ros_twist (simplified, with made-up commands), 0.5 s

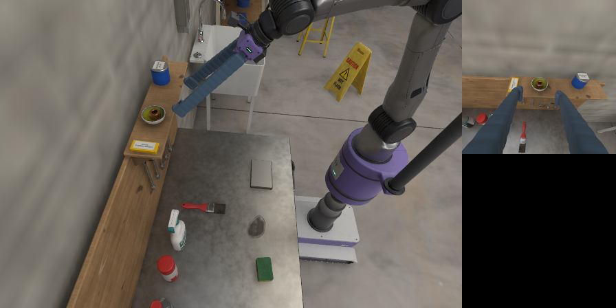R 882 195 658, 66 -6 -75, -9 -100 0, 110. Camera 722 859 1245, 0 -60 -80, -100 -7 6

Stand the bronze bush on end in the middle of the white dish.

finished: true
